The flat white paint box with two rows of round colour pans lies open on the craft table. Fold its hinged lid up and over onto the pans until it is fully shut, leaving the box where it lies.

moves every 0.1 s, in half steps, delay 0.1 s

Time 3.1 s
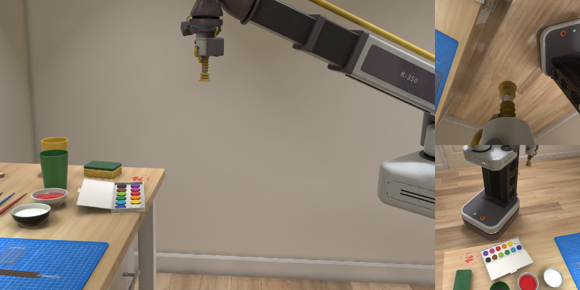C514 R496531519500600500575500567040e519492524

hold
R482506511501504502500
R453516527499512504500
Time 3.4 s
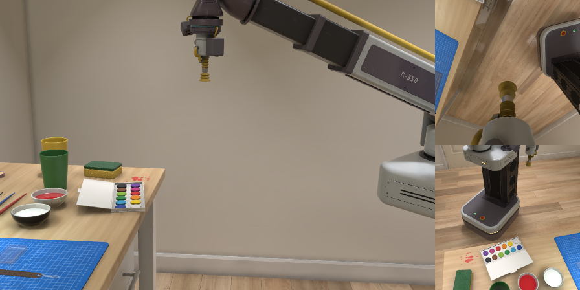C514 R496531520500600500575500567040e519492524

R423528545497518505500
R405536556496522507500
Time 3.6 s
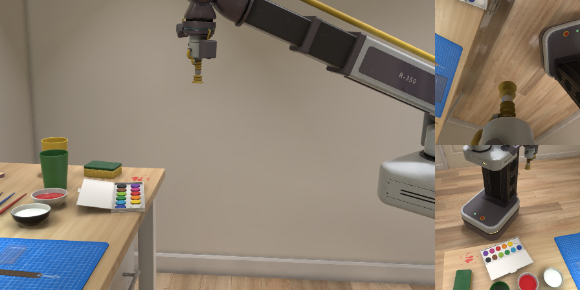C514 R490533523498600500578501563040e516493526

R398540560498524507500
R394544561498524509500
